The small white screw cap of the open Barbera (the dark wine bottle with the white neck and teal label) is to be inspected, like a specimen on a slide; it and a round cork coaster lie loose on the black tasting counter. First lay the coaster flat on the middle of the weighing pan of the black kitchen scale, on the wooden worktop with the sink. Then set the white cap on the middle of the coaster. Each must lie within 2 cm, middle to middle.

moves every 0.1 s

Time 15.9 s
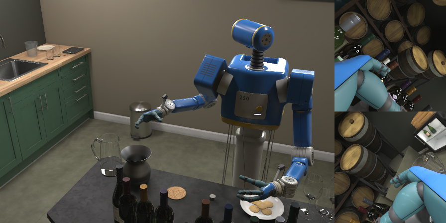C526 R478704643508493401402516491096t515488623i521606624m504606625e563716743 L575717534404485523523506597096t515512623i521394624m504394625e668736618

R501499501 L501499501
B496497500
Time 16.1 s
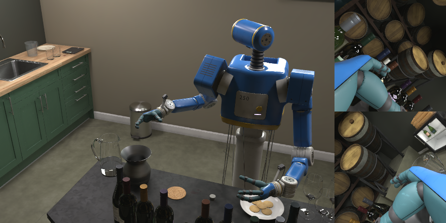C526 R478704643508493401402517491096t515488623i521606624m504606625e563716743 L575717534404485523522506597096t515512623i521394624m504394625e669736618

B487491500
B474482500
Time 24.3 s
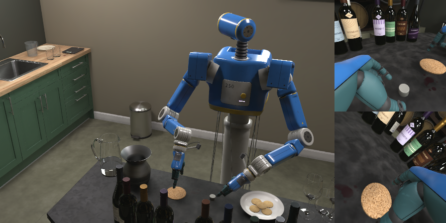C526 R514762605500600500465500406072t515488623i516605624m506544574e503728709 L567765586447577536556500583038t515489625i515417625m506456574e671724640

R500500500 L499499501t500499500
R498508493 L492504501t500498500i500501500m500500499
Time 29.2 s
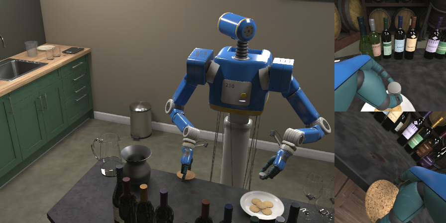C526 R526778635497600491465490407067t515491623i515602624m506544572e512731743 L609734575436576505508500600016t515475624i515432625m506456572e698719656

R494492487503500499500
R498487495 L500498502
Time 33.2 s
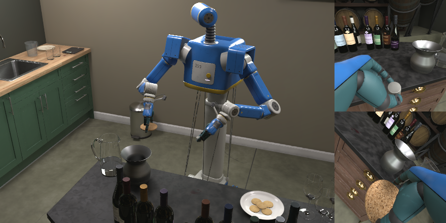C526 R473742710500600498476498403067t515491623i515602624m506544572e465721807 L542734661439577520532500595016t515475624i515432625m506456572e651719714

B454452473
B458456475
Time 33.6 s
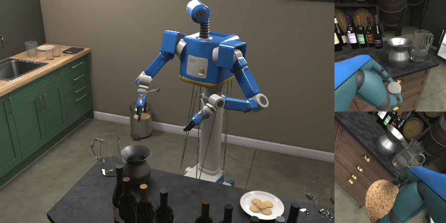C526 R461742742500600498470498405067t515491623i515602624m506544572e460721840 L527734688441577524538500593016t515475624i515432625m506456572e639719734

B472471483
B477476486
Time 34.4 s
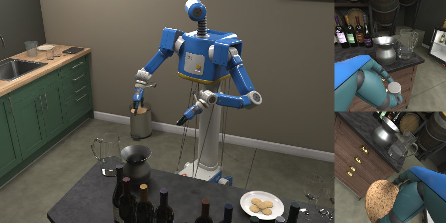C526 R456742759500600498466498406067t515491623i515602624m506544572e458721861 L519734702441576527542500591016t515475624i515432625m506456572e631719747

B509492493
B512489490
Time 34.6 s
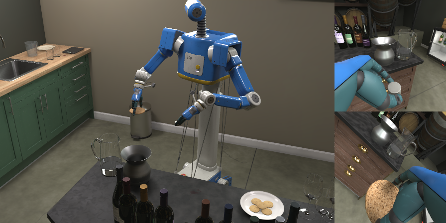C526 R454742759499600499465498406067t515491623i515602624m506544572e456721862 L517734702441576528543500590016t515475624i515432625m506456572e628719746

B514486487
B516484485
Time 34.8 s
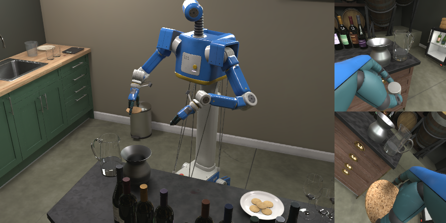C526 R446742762500600498462498407067t515491623i515602624m506544572e453721864 L508734703442576529545500589016t515475624i515432625m506456572e623719744

B519482482
B522480480
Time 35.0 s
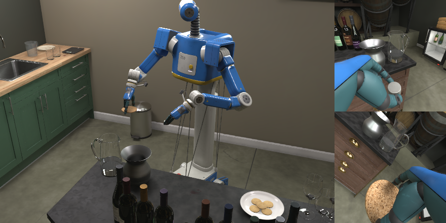C526 R438742765500600498460498408067t515491623i515602624m506544572e448721866 L498734704443576530547500588016t515475624i515432625m506456572e615719742

B524478478
B526476476
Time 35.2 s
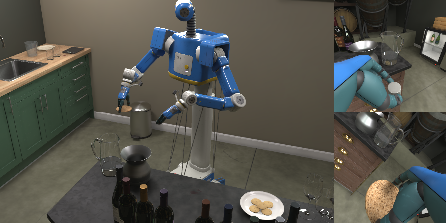C526 R429742768500600498457498410067t515491623i515602624m506544572e443721869 L487734705444576532550500587016t515475624i515432625m506456572e605719740

B528473474
B531470471
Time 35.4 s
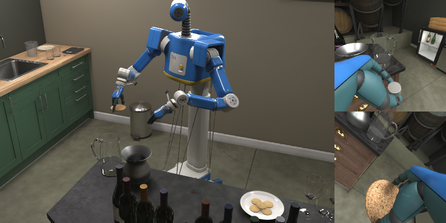C526 R419742772499600498454498411067t515491623i515602624m506544572e436721872 L474734707445576534553500585016t515475624i515432625m506456572e594719738

B533468469
B535467468
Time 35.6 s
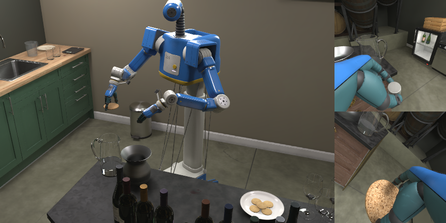C526 R409742776499600498451498413067t515491623i515602624m506544572e428721877 L463734710447576536556500583016t515475624i515432625m506456572e580719735

B537464466
B539462463
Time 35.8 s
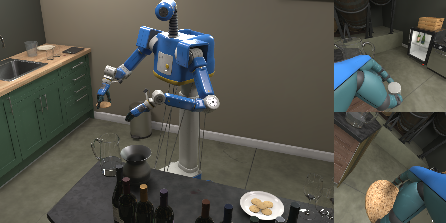C526 R396742783499600498447498416067t515491623i515602624m506544572e420721883 L446734714448576539560500580016t515475624i515432625m506456572e564719734

B540461462
B543459460
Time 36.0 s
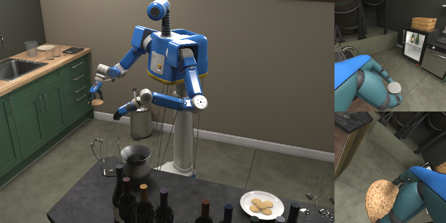C526 R381742791499600498442498419067t515491623i515602624m506544572e411721889 L428734719451576542564500577016t515475624i515432625m506456572e547719733

B544457459
B546455457
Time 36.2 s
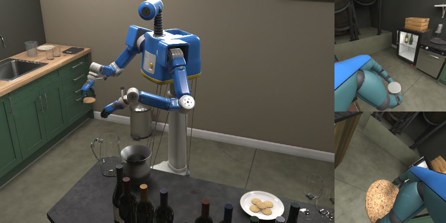C526 R366742800499600499437498422067t515491623i515602624m506544572e402721897 L409734726453576544569500573016t515475624i515432625m506456572e529719733

B548453455
B549452454
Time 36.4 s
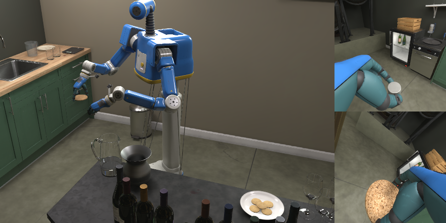C526 R346742814499600499431498427067t515491623i515602624m506544572e392721906 L382734737457576548574500567016t515475624i515432625m506456572e508719734

B549451453
B551449452
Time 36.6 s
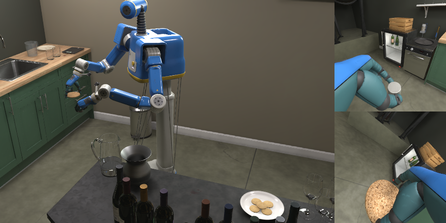C526 R331743828499600499426498432067t515491623i515602624m506544572e382721916 L361734748460576551579500562016t515475624i515432625m506456572e487719736

B553448450
B554447449
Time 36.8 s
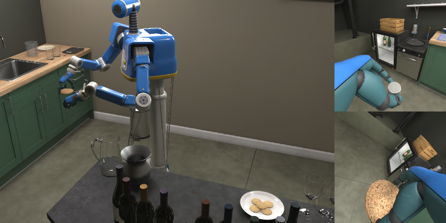C526 R319742839499600499423498436067t515491623i515602624m506544572e373721927 L346734758463576553582500557016t515475624i515432625m506456572e464719741

B554446448
B555445448
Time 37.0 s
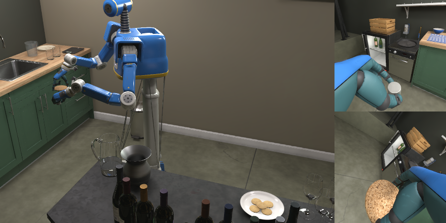C526 R300742860499600499417498444067t515491623i515602624m506544572e364721940 L319734777468576556587500550016t515475624i515432625m506456572e442719747

B556444447
B556444447
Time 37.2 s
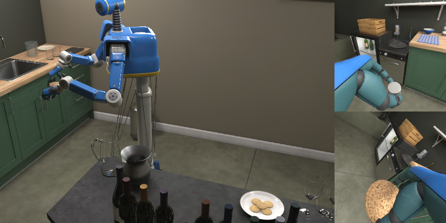C526 R286742879499600499413498450067t515491623i515602624m506544572e356721953 L299734795473576558590500543016t515475624i515432625m506456572e419719755

B557443445
B557443445
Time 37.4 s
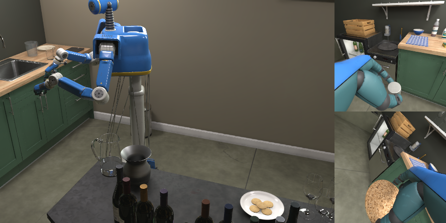C526 R274742899499600499410498457067t515491623i515602624m506544572e349721967 L279734814477576560593500536016t515475624i515432625m506456572e396719765

B557443445
B557442446
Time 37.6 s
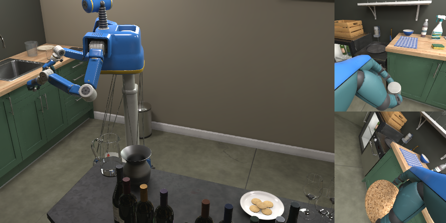C526 R262742920499600499407498464067t515491623i515602624m506544572e343721982 L261734835482576562596500528016t515475624i515432625m506456572e374719777

B557442446
B557443446
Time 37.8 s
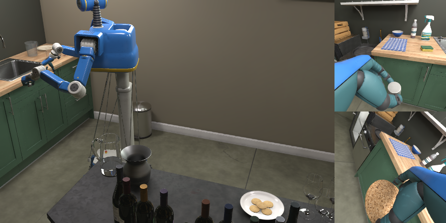C526 R253742942499600499404498472067t515491623i515602624m506544572e338721998 L246734857487576563598500521016t515475624i515432625m506456572e353719790

B558443445
B557443446
